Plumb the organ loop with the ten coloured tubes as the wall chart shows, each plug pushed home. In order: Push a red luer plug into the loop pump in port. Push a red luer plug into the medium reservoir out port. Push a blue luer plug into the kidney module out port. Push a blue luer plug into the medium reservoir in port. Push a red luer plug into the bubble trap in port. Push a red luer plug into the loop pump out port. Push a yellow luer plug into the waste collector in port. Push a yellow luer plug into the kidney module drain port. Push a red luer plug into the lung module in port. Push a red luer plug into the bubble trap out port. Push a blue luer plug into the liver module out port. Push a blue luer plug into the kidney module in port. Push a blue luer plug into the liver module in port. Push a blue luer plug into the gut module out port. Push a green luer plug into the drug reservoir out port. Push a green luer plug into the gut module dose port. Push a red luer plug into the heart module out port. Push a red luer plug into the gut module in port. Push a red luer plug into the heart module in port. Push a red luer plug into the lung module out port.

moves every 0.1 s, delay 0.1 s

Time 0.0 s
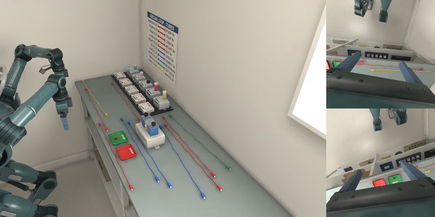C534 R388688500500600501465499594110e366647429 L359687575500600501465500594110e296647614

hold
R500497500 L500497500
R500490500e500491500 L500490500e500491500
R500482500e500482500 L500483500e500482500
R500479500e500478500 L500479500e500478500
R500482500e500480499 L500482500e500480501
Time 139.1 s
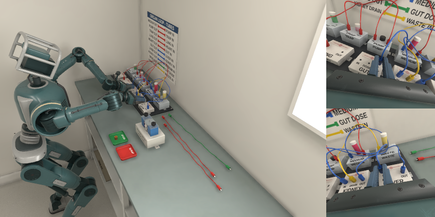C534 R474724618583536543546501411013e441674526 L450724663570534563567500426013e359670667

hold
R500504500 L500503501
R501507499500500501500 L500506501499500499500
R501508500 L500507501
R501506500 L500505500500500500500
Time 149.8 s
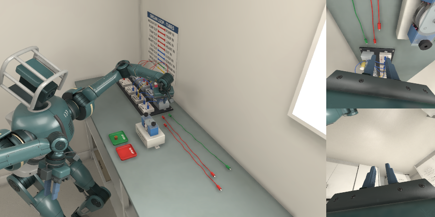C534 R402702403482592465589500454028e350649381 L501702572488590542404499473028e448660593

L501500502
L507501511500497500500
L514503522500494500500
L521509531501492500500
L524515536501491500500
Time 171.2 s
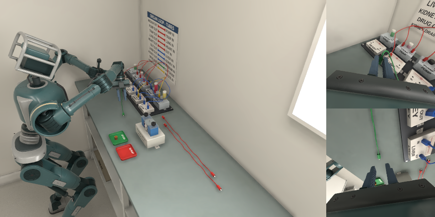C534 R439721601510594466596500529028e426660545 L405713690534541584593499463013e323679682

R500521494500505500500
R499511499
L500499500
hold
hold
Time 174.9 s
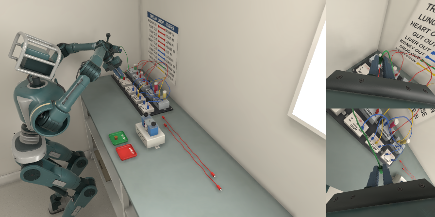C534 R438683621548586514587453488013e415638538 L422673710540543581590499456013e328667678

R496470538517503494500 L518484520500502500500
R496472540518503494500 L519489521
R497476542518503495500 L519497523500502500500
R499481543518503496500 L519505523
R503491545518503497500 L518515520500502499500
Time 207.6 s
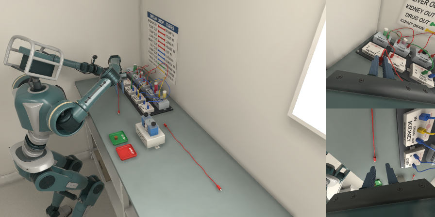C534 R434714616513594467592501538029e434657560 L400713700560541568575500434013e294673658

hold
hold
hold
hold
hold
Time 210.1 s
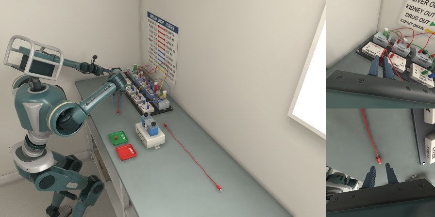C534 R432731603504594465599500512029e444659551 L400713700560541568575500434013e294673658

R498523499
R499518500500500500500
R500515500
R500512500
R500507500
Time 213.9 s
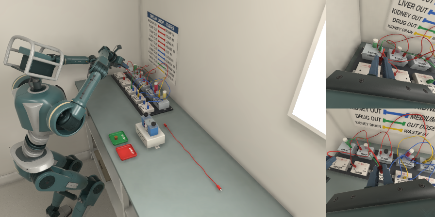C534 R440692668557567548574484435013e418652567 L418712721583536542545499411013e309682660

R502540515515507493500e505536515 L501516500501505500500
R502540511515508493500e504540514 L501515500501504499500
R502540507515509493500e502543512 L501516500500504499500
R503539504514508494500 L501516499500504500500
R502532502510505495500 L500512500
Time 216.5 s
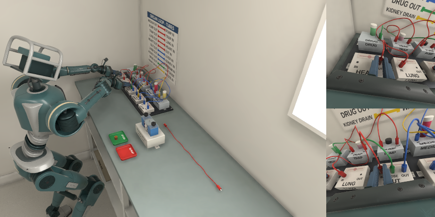C534 R443729676576538553557501418013e417686578 L419729721587536533535500407013e311702660

R497528500494500506500
R497527500495500506500 L499534499496501508500
R498519500497500504500e505507498 L499524499498501505500
R499510500498500501500e506506498 L499513500499501502500
R499504500499500500500e503500499 L500505500499501500500
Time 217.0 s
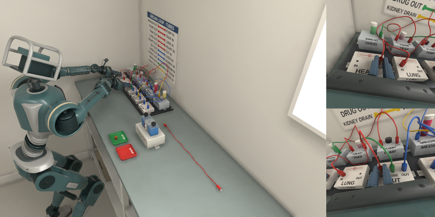C534 R443730676576537554557502418013e418687578 L419730721587536534536500407013e312703660

R500499500500501500500e501498499 L500499500500500499500
R500498500500501500500e500498499 L500498500500500499500
hold
hold
hold
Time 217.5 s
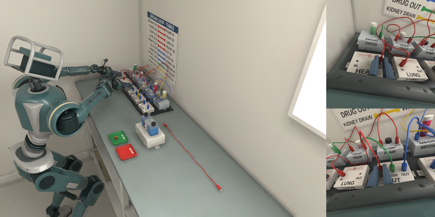C534 R443730676577536553557501418013e418687578 L419730721588535533536500407013e310702660

hold
R500498500501500499510 L500497500501500499510
R500498500501500499508 L500497500501500499508
hold
L500503500
R495499496 L496500498
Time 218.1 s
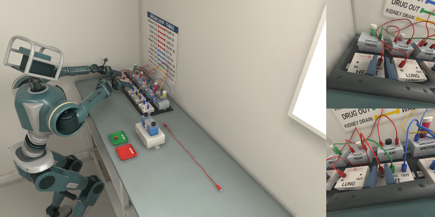C534 R443729676577535553556501417021e418687578 L419729721588534533535500407021e310702660

R485494489 L488496495
R479487485497497501500 L481492493500501502500
R478482483491493501500 L479491492499502506500
R483479480487491501507 L482492492499503510507
R488479478485490501500 L486492494499503512500
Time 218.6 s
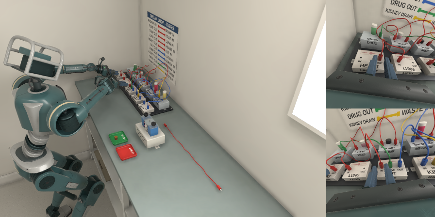C534 R435724670574539555561497421021e423679575 L412726718587538532534501406021e302697661

R493480476485489501500 L488491496499503513500
R496481473485489501500 L489490496499504513500
R498483471485490501500 L489490496499504513500
R500485469485490502500 L489489496499504513500e503481499
R501488468485489502500 L489489496499504513500
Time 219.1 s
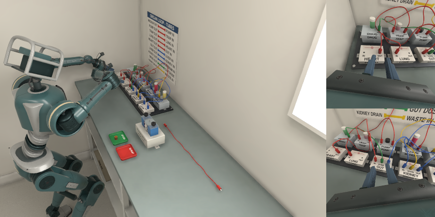C534 R431713656562555556575478438028e433663563 L405721715577558526527507404028e300687661

R502489467485489501500 L489489496499503513500
R503491467485490501500 L489490496499503513500
R503492467485490501500e514486472 L488489497499504513500
R504493466485489501500e513488471 L487489496499504513500
R504493465486489502500e513491472 L487490496499503513500
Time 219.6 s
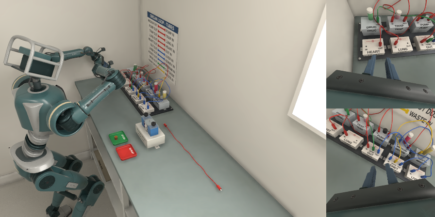C534 R432707638550571550586465463028e443654548 L399715713562576520519510402028e303678660

R504494465486490502500 L487490496499503513500
R504495465485490501500 L486490496499504513500
R505496464485490501500 L485492496499504513500
R505496464485490501500 L485491496499503513500
R506497464485489501500 L485492496499503513500
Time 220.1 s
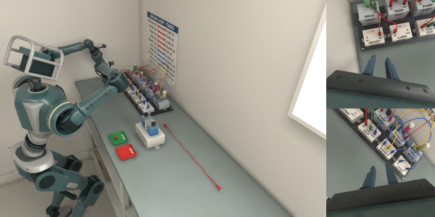C534 R434704618539584538592461491028e450651533 L391709711543589514509512401028e308671658

R505498464485489501500 L484492496499504513500
R506498464486490501500 L483493496499504513500
R506497464486490501500 L483493496500503513500
R506498464485490501500 L482494495499503513500
R506499464485490501500 L482494496499504513500
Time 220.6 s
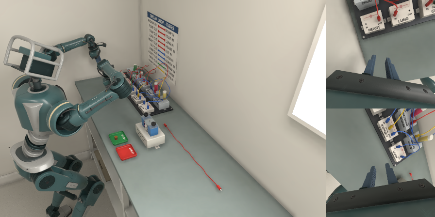C534 R437703598532592521591464521028e454651520 L382705708521597511500511401028e313666657

R506499463485489501500 L482495496499504513500
R507499463485489501500e502501480 L482496495499503513500
R507499464485490501500e502501481 L481497495499503513500
R507500463485490501500e502503482 L480497496499504513500
R507500463485490501500e502503482 L481498496499504513500
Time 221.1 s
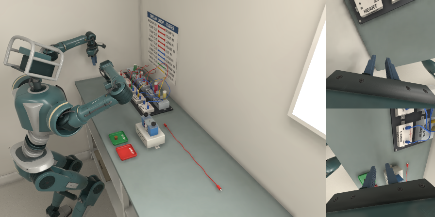C534 R441702578528596501584475548028e456653509 L372702705497600508491508401028e316663655

R507500463485490501500e499498481 L481499496499503513500
R508500464486489501500e495493480 L481499496499503513500
R508501464486489501500e492490479 L481500496499504513500
R507501468487491500500e492490482 L483501496500504512500
R505500477490494500500e494493488 L488501497500502509500
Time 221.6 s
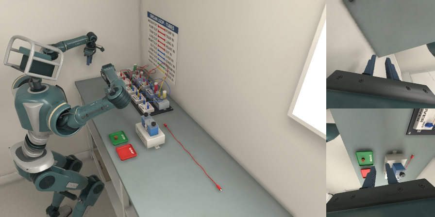C534 R445702558529594481572492569028e455651498 L361702703473596507483502402028e317661654

R503500486494496500500e497498493 L493501499499501505500
L497501500
hold
hold
hold
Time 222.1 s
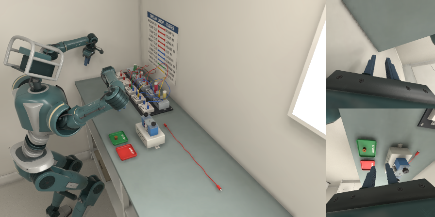C534 R447702551530592473567499574028e453650494 L357702702465593507480500402028e317661654

R500500500
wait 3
B500498496
B498492485
L501500499 B496484469
R501501498500500501500 B494477455
B493472446
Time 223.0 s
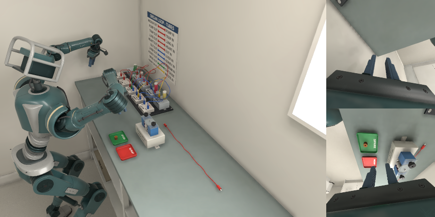C534 R450702540528592471572499569028e453650486 L371702697466594509474500403028e325661652

B492471443
B492472444
B494475451
B496481462
B497488476
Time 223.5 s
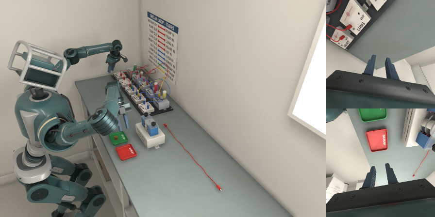C534 R457703503521592467585500553028e449650450 L411702673468593516455500411028e357661638

B499495489
B500495489
L500501501500500500500 B501488476
B501479460
B501473448
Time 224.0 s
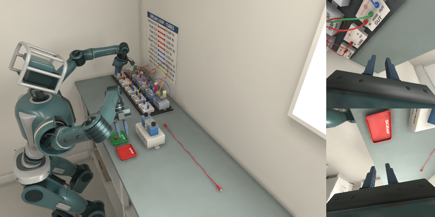C534 R457702491519592464589500546028e445650437 L425703664470594518448500415028e368661632

B501470442
B501470442
B501472448
B501478458
B501486472
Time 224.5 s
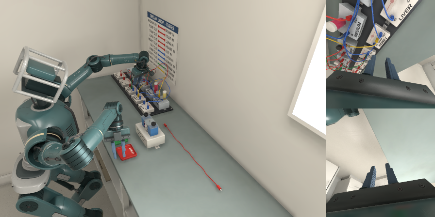C534 R458703454511592462596500527028e435650405 L462702630474593525431500427028e400661612

B501494487
B502495490
B504490479
B507481462
B509474448
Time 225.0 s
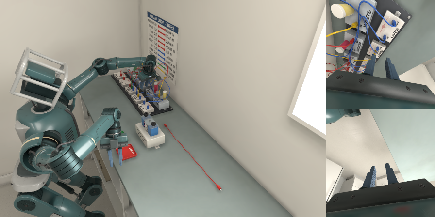C534 R456702442508592461598500519028e429650394 L474702617476593526426500433028e411661603

B510470441
B510470440
B510473446
B508478456
B505486471
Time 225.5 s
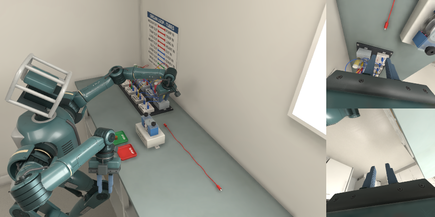C534 R451703407499592460600500498028e414650367 L506702575482593531413500450028e441661575

hold
hold
hold
hold
hold
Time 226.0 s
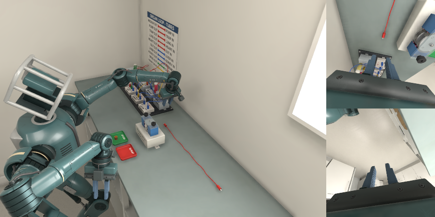C534 R449702403498592460600500495028e410650362 L509702568483593532412500453028e446661568

hold
hold
L500511500
L499522500
L499533501
L500539501
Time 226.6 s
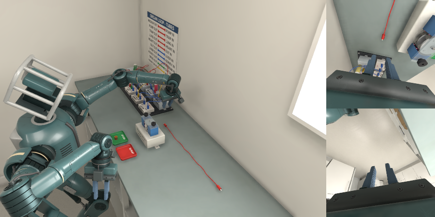C534 R449703403498592460600500495028e410650361 L509707568483593532412500453028e446663570

L500542500
L500540500500499500500
L500531500
L500521500
L500511500
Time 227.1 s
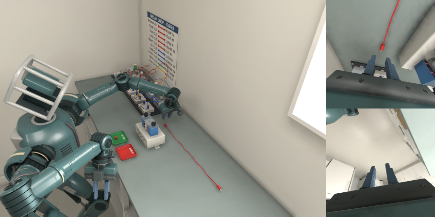C534 R449703403498592460600500495028e410650361 L509727568483593532412500452028e447672573

hold
hold
hold
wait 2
L499499501
hold
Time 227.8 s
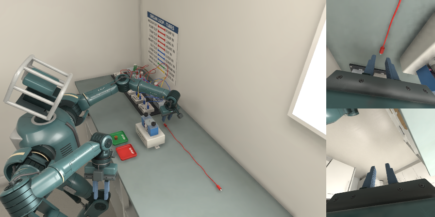C534 R449703403498592460600500495028e410650361 L509730568483593532412500452028e448673573

hold
hold
L501511498500501500500
L501522496500502500500
L501524497
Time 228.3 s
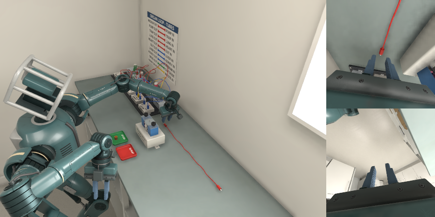C534 R449703403498592460600500495028e410650361 L509733568483593532412500453028e448673574

L500519499
L500514500
L500512500
L500507500
hold
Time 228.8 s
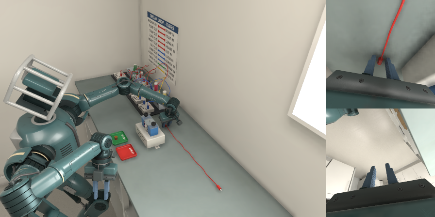C534 R449702403498592460600500495028e410650361 L509741568483593532411500454028e449678574

L500503500500500500473
hold
hold
hold
hold
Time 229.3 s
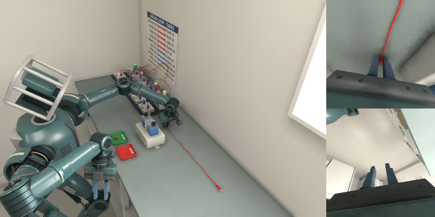C534 R449703403498592460600500495028e410650361 L509741567483593532411500454013e449678573

hold
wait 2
L502492501499500497500
L502480501499499493500
L503468500498497488500e485480515
L503463499497495485500
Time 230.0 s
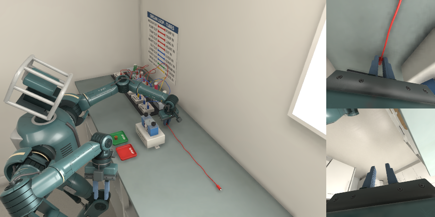C534 R449703403498592460600500495028e410650361 L510736568490595531412506453013e447675576

L504461499496495483500
L504460499496495482500
L504459498496495482500
L504458499496496483500
L505457499495496483500
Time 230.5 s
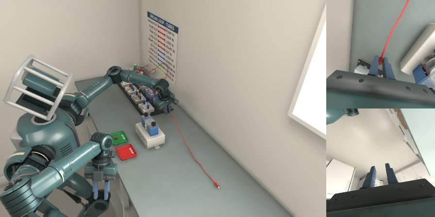C534 R449703403498592460600500495028e410650361 L512714567519595525423531443013e436666586

L504455499495496483500
L504454499495496483500e483490509
L504453498494496483500e483490508
L503451498493496483500
L504449497493496483500
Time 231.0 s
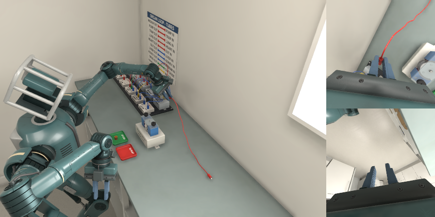C534 R449703403498592460600500495028e410650361 L514688566548586518441547434013e426661592

L504446497493496483500
L503445496492497483500
L502445496492497484500
L502445496492497485500e494487497
L502444494491497486500e495484494
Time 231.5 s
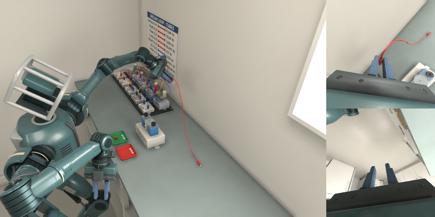C534 R449703403498592460600500495028e410650361 L515658565572569511462552423013e421658593

L501444493491497487500
L501445493491497488500
L501445492491497489500
L500445489491497489500
L499446487491496490500
